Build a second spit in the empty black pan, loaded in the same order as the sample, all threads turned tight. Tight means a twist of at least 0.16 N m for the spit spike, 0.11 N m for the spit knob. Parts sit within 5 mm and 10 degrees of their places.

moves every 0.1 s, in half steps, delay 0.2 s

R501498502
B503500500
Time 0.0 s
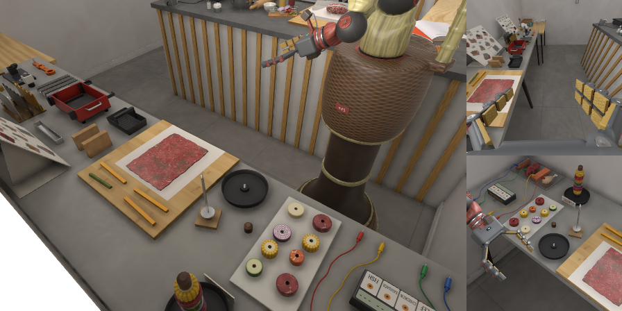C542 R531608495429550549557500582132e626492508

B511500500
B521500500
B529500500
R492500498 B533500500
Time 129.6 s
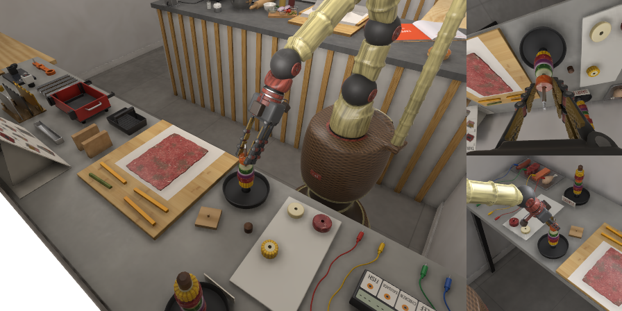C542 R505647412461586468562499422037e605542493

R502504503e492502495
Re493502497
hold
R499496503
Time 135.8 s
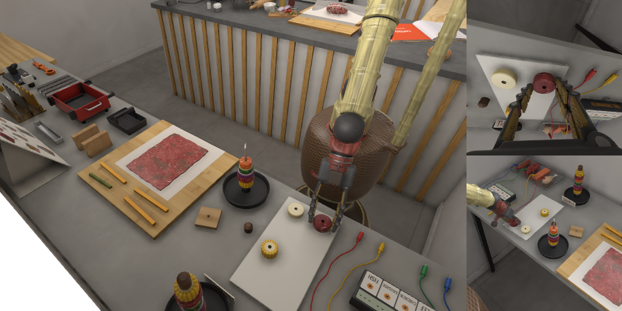C542 R560680376481588457591499459052e605548476

R499478503
R500456504
R499434506500502500500
R485418514500506500500
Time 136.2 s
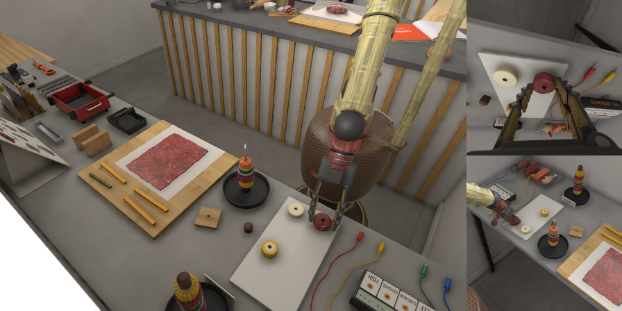C542 R560676376481588457591499459052e606547479

R465412524500510500500
R447416536500516500500
R435424543500520500500
R428428547500524500500
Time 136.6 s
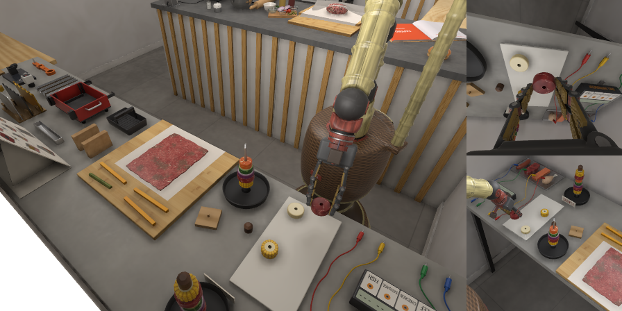C542 R555661379479588458589499454052e609544486

R428428550500524500500
R428426550501524502500
R428426550501524502500
R428426550501524502500
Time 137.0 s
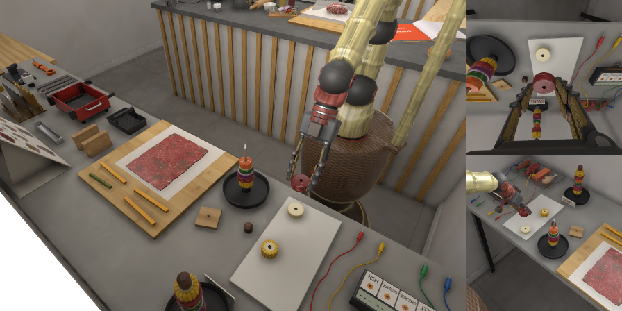C542 R538644390472588462579499439052e612541495

R426428551500524500500
R426434551500522500500
R424442552503520501500
R426456551501514502500
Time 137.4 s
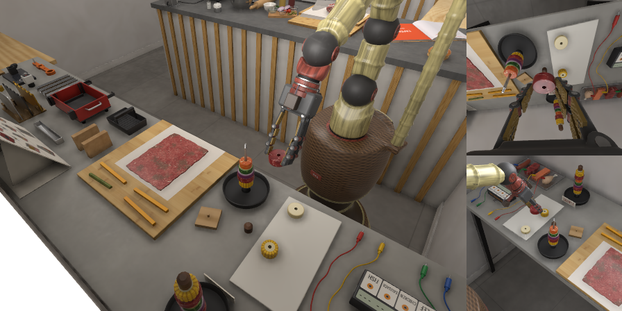C542 R523629400467588467568498427052e613540498

R431472548501508502500
R442490543501504502500
R456502532
R473512521
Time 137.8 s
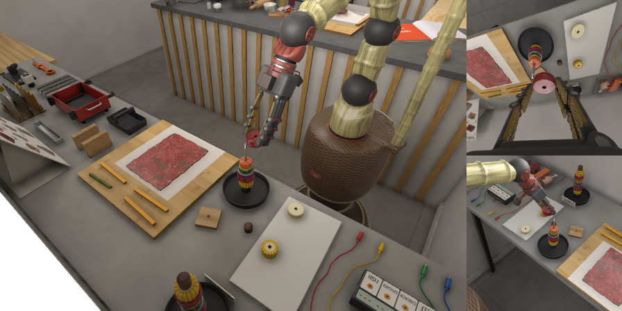C542 R510623408465589470563499422052e611539497

R489512512
R499508506
R502502503
hold
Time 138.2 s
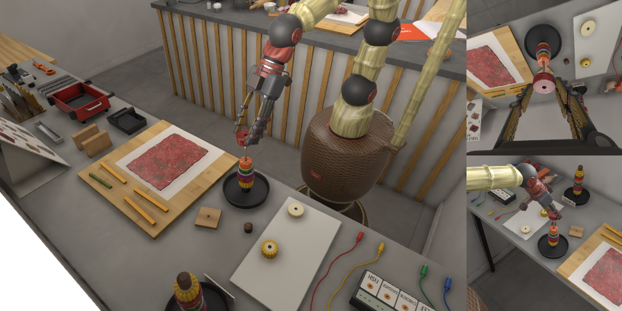C542 R505626412464588470563499422052e609540496

R499498503
hold
hold
hold
R499502503
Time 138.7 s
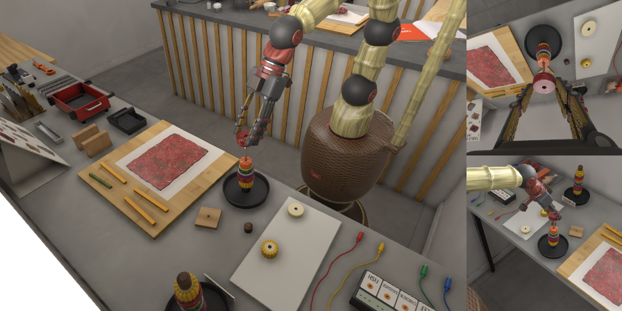C542 R505627412464588470562499422052e609540496

R499510503
R499518503
R499518503
R502520503
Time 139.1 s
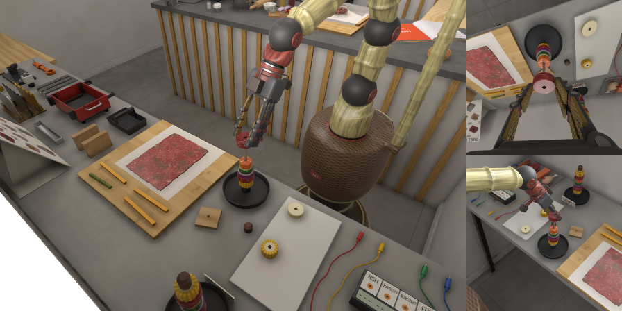C542 R504629412464588470562499422052e608540496

R502522503
R502532503
R499544503
R499546503
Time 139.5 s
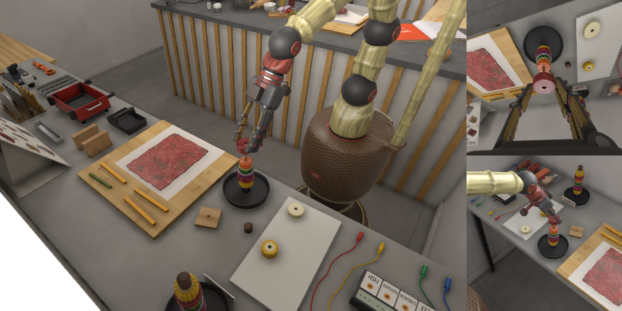C542 R505634412464588470562499422052e607540495

R499538503
R502524503
R502512503
R501504502
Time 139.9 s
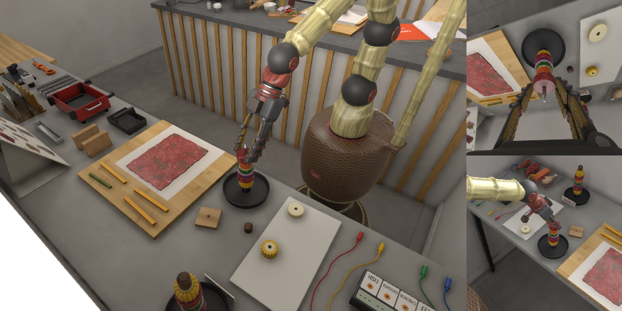C542 R504644412464588470562499422052e605542493

hold
hold
R500496504
R500496504500500500511
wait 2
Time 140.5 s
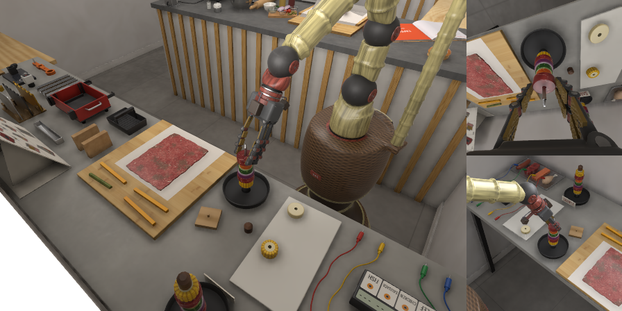C542 R505645412464588470562499422052e604542492

hold
hold
hold
R502496503
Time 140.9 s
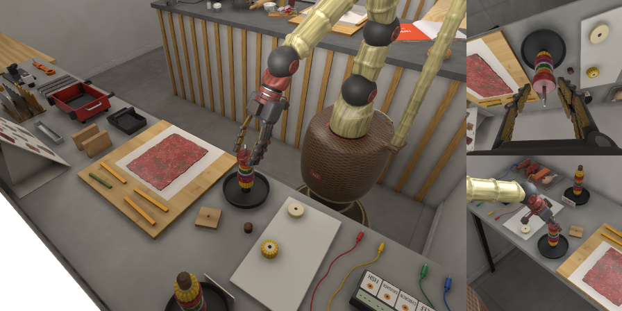C542 R505645412464588470562500422063e604542492

R508494509
R519488519
R536480532
R549476537
R555480527500498500500
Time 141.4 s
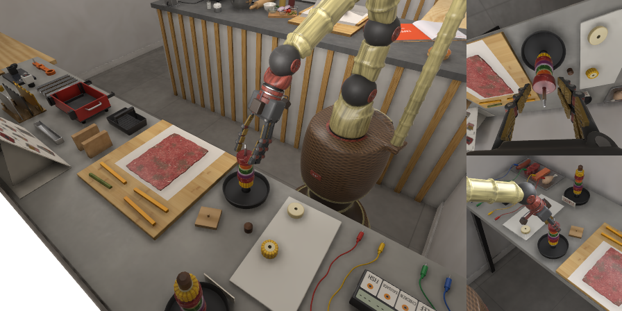C542 R507644414464588470562500422063e609541496

R555490505500496500500
R555506475499494498500
R552518448499492498500
R540528425500488500500
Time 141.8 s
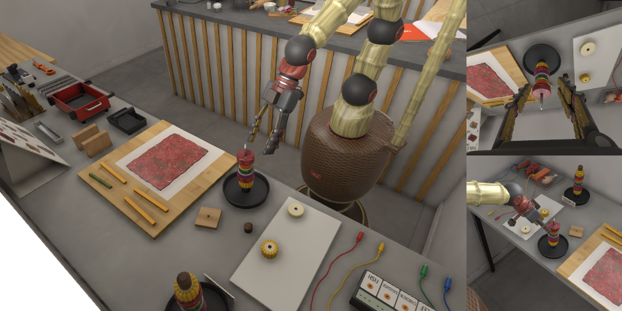C542 R518641418463588470563500423063e616540502

R528532409498486501500
R512534403496486500500
R500534403496486500500
R492534404497484502500
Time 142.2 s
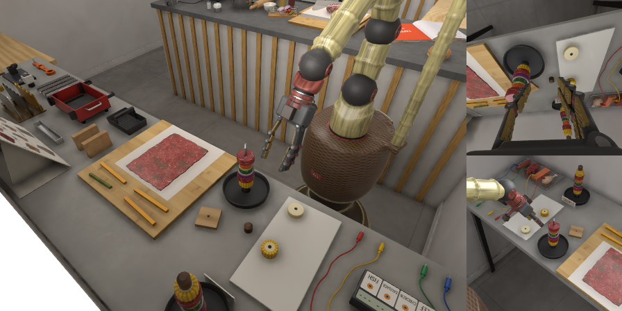C542 R526647403466588467569500428063e612541497

R487534404497484502500
R484534404497486502500
R481532406496486500500
R482532415496486500500
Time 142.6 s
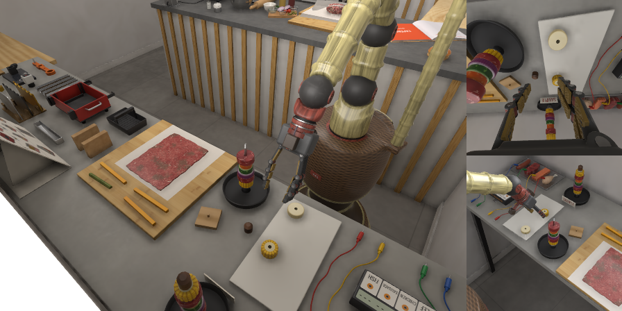C542 R525655381469587462576500435063e602545482

R484532430497488502500
R488532451497492502500
R491532470
R493522485
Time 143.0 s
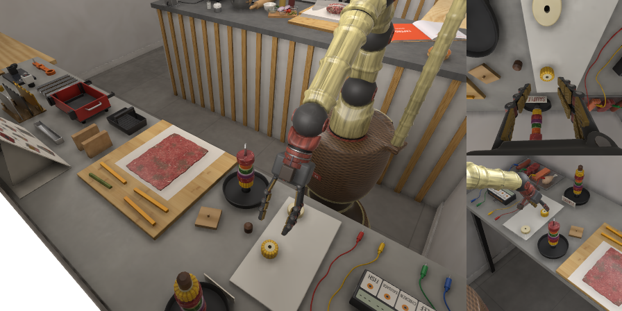C542 R522664361472587459582500443063e592552465

R498512497
R498504501
R499502503
hold
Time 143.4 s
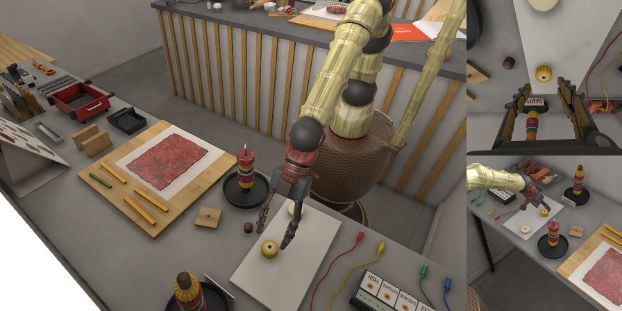C542 R521669358472586458583499444063e590554462

hold
hold
R497506499500498500495
R495516496
R494526494
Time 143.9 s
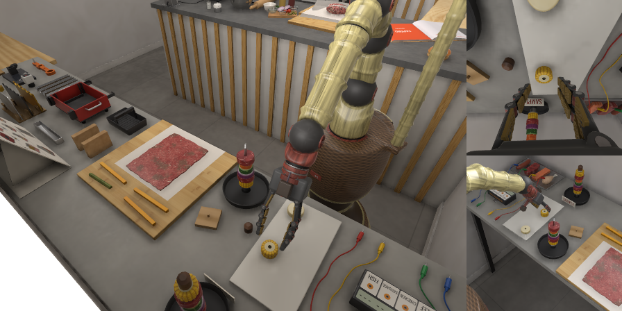C542 R521670358472586457583499444063e590555461

R494530494
R495530496
R495522496
R497512499
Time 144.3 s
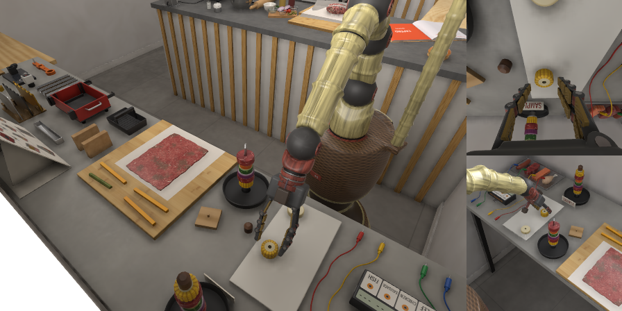C542 R519677356473586458583499445058e587558457

R500506500
R501500502
hold
hold
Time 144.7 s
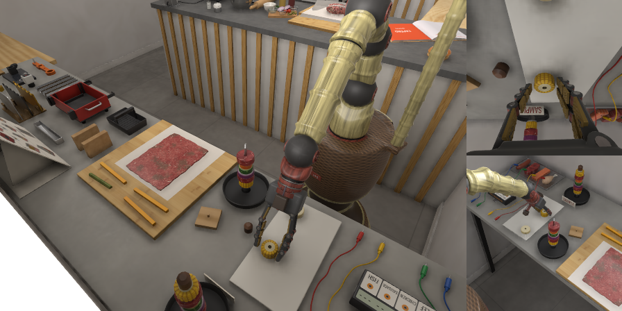C542 R519680355473586457583499445058e586559456

R499496503498500501484
hold
R500496504500500500500
hold
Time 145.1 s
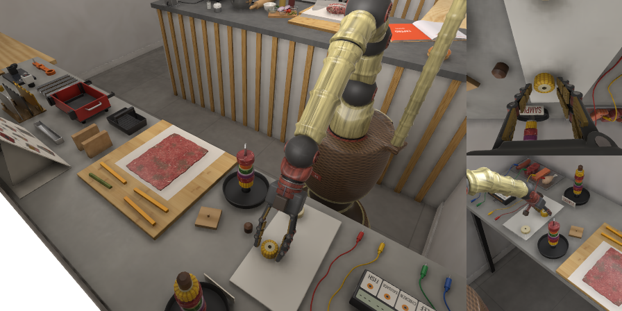C542 R519680355472586457583499445058e586559456

hold
R501498502
hold
hold
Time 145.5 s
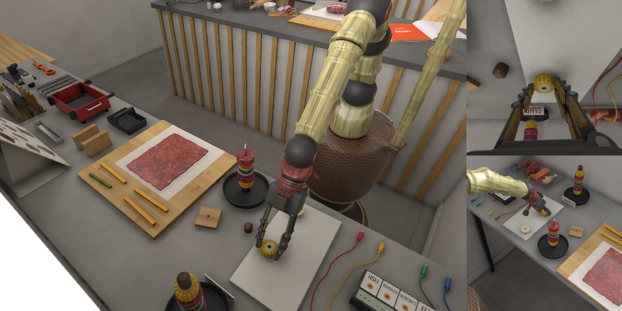C542 R519680355472586457583499445046e586559456

R501492502500500500496
R501480502
R499458503
R499434506
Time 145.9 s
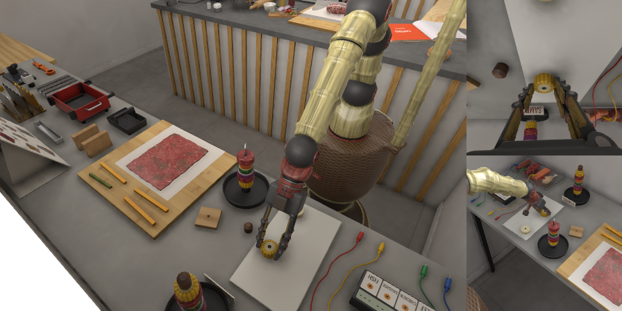C542 R519679355472586457583499445045e586559456

R496420517500504500500
R492412533500508500500
R488416552500510500500
R483418567500514500500
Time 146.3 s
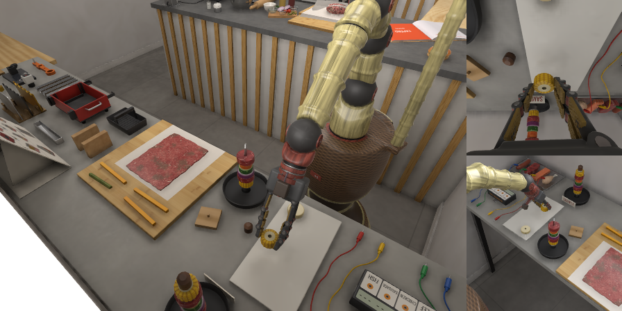C542 R518666357471586458582499443045e589555461

R483424574500516500500
R481424576502516499500
R481424576502516499500
R481424576502516499500
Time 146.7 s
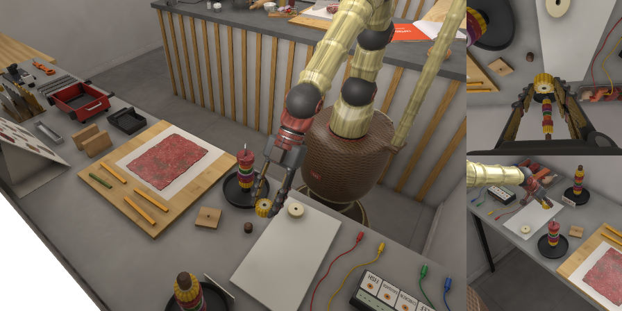C542 R514647373467586461575499434045e597546476

R480426577501516502500
R480424577501516502500
R482432580502514499500
R481442583502512499500
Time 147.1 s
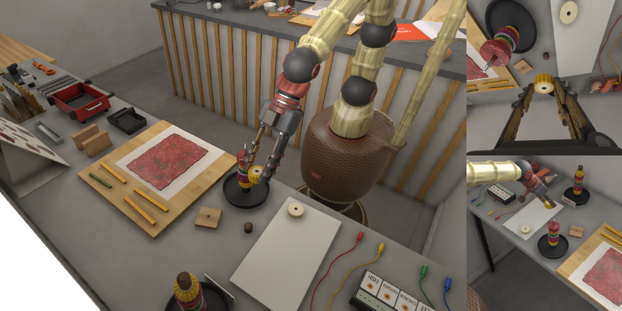C542 R510632389463586465567499426045e604542487

R480458581500510500500
R481476576
R485494563
R489506550
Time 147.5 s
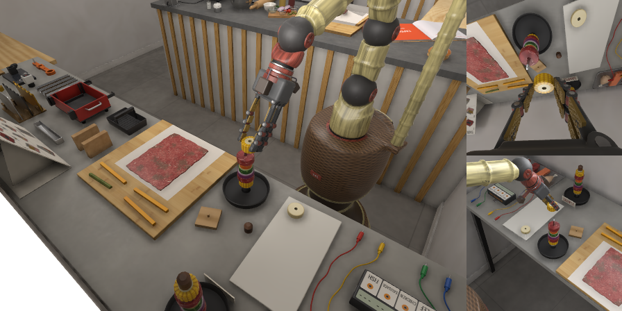C542 R507623403461586467563499422045e608540494

R494512532
R498512515
R499508506
hold
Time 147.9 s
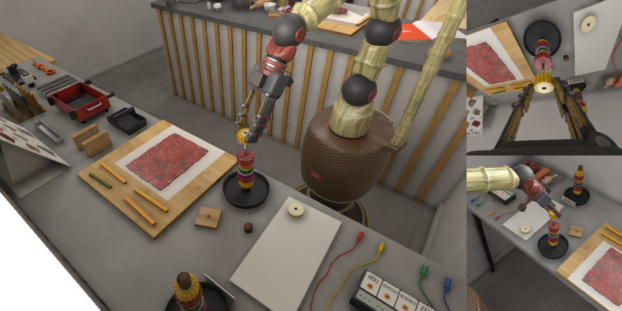C542 R505625412461586467562499422045e611540498

R501500502
R502498503
hold
hold
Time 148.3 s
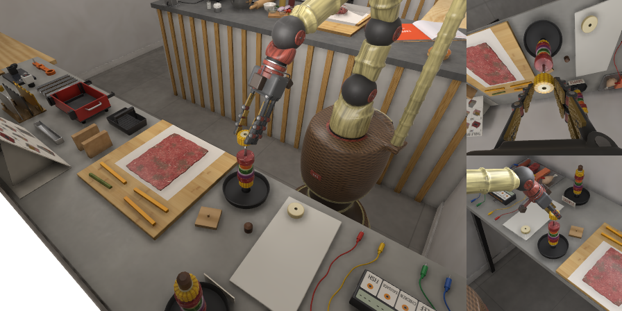C542 R505626412461586468562499422045e611540498

hold
R499502503
R499508503
R501514502
R502514503
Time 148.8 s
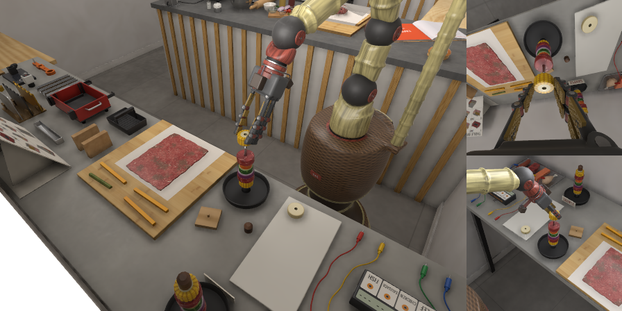C542 R505626412461586467562499422045e611540498

R502516503
R500516504
R499520503
R499524503
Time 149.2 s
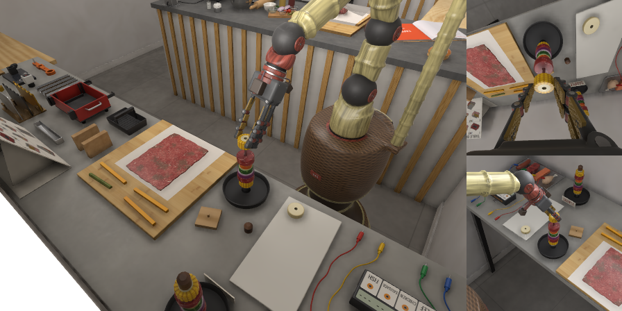C542 R505631412461586468562499422045e610540497

R501526502
R501524502
R502518503
R500510504
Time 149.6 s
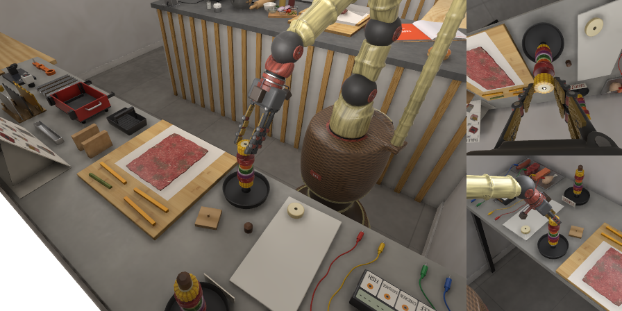C542 R504636412461586468562499422045e609541496

R500502504
hold
hold
R501496502500500500512
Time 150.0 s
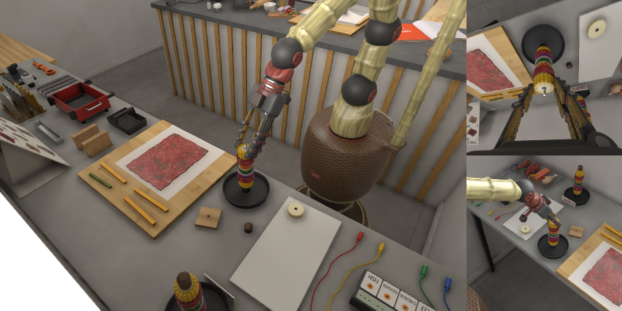C542 R505639412461586467562499422045e608541495

hold
hold
hold
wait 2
R501496506
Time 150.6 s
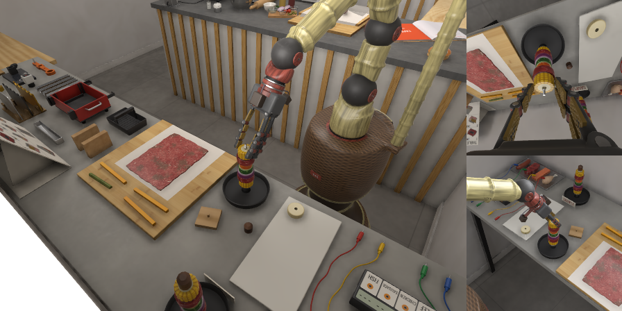C542 R505639412461586468562499422056e608541495

R509494511
R521488518
R536480532
R549476537
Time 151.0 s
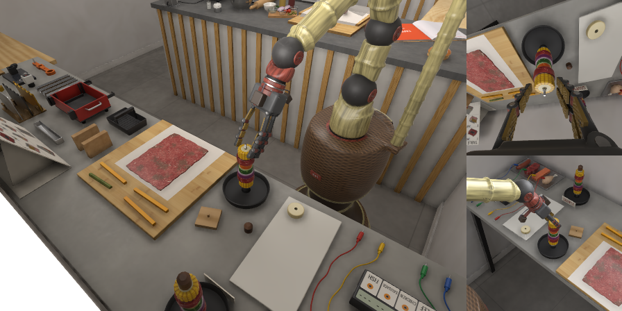C542 R507638413461586468562499422057e610541497

R552482526502500499500
R547494504506498494500
R545514470510496489500
R543530440510494486500
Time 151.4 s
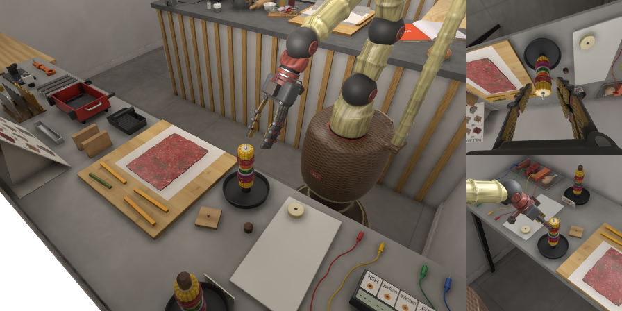C542 R516635419461586468562499422057e618540503

R545540422514492484500
R544544416515492483500
R528548414516492480500
R505552414518490479500
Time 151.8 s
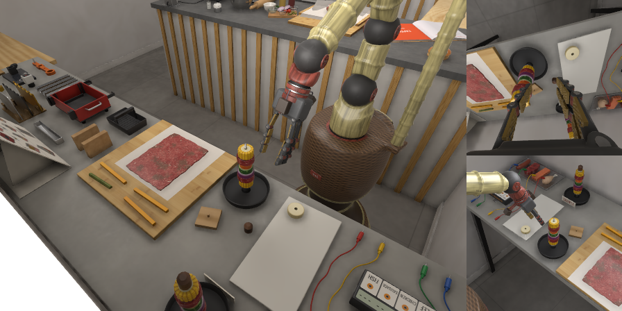C542 R526642405471593476566501425057e612541497

R472552421518490479500
R446552432518492479500
R427548444514492482500
R420546456513492483500
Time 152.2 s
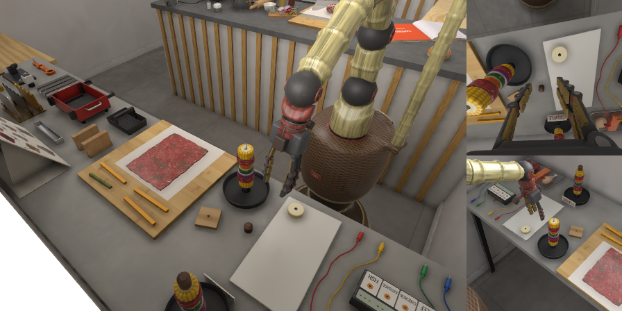C542 R524654387486598488571501429057e596546475

R429548466510494486500
R444552474508496490500
R466550484504496495500
R483544492502498499500
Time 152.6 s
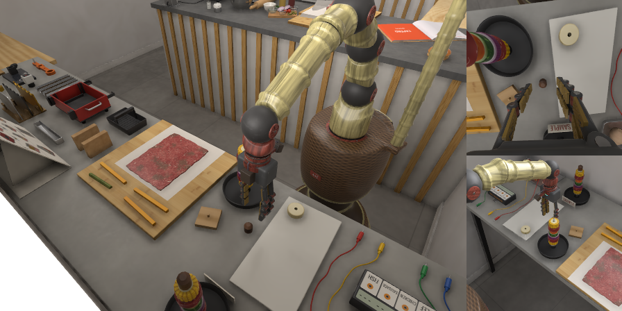C542 R508665377500600499574499433057e576560455

R494530499
R499516503
R500506504
R499500503
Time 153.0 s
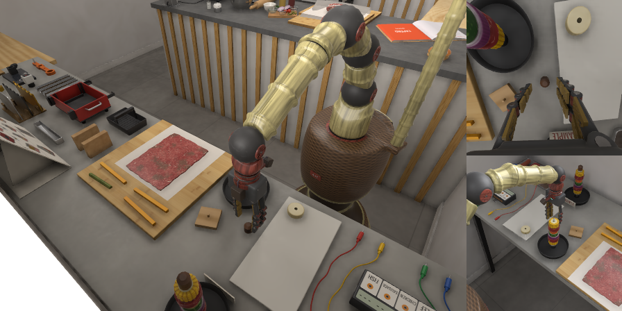C542 R505674375501600501575499434057e569567448

hold
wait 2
R501506502500500500482
R501518502
R501528502
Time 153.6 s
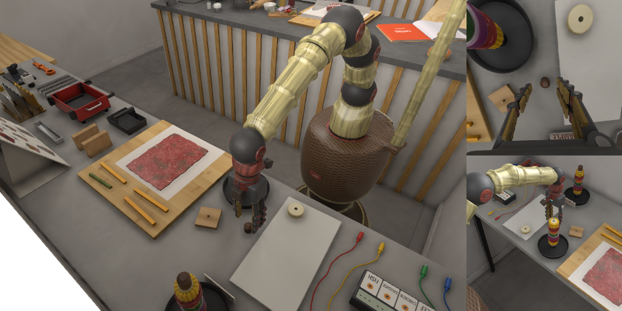C542 R505675374501600500575499434057e569568448

R501528502
R501524502
R501518502
R501512502
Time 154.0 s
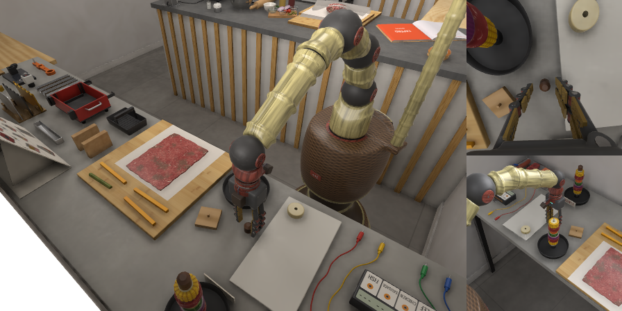C542 R505681374501600501575500434045e568570446

R501506502
hold
hold
hold
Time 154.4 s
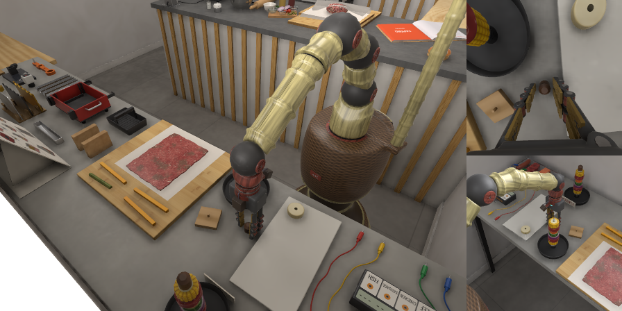C542 R505684374501600501575500434039e567571446

R500496504498500501460
hold
R499496503500500500500
hold
R501498502
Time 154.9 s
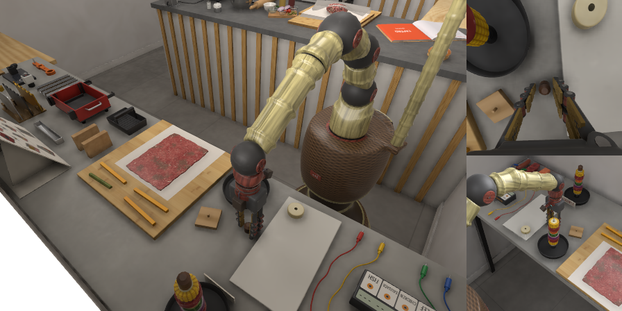C542 R505684374501600500575499434037e567571446

hold
hold
hold
hold
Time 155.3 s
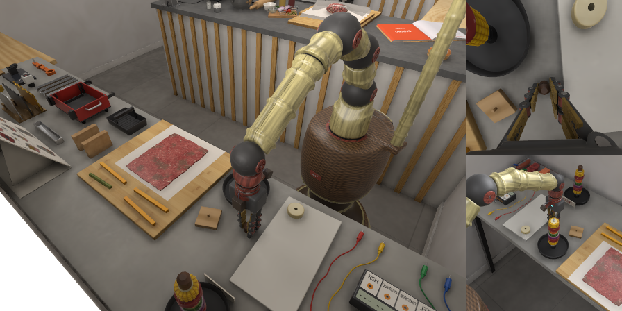C542 R505684374501600500575500434025e567571446

hold
R500490504
R500478504
R499454503
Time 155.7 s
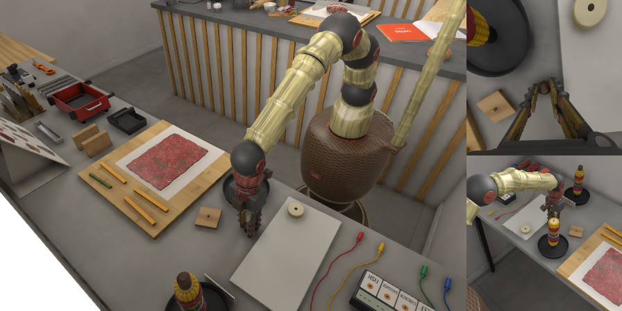C542 R505684374501600500575500434024e567571446

R499428503
R501408509500490500500
R502396518500476500500
R502394529500456500500
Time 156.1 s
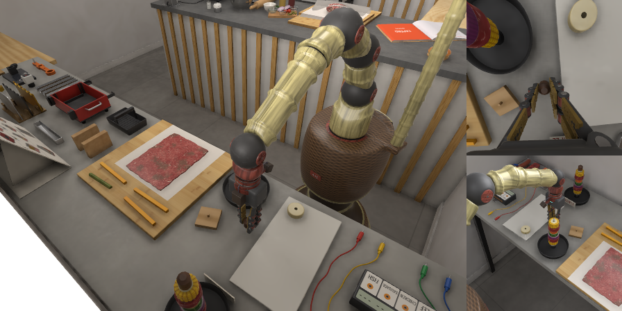C542 R505676374501600500575500434024e569568448

R503396543502434499500
R506400551502418499500
R505402553502412499500
R506404555500410500500
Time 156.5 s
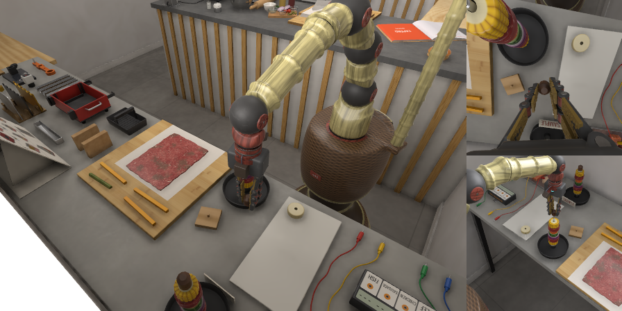C542 R505651381501600500595499468024e575557458

R506412555502408499500
R506428555502400499500
R505446553502392499500
R505468553500388500500
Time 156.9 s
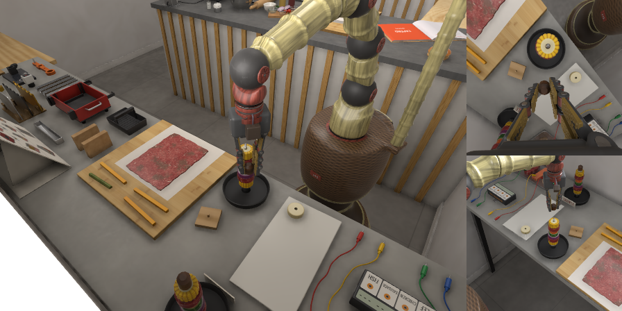C542 R506634391501600499596499527024e579552465

R505482549500388500500
R505492546500392500500
R505496542501400502500
R503498536501412502500
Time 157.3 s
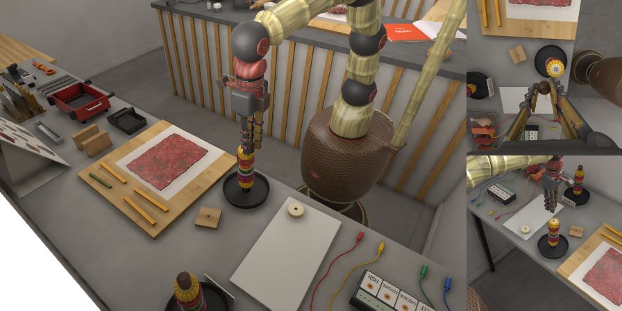C542 R507626403501600500537500593024e584547474

R503498531500424500500
R504500528500438500500
R503502527500452500500
R503502524500468500500
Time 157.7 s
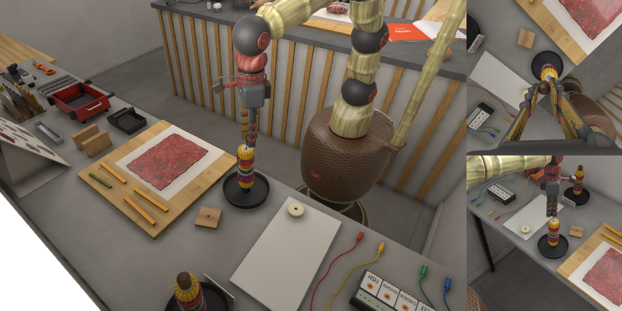C542 R508627409501600500476501597024e587545478

R502502518500484500500
R502502511
R501500506
R500498504500500500500
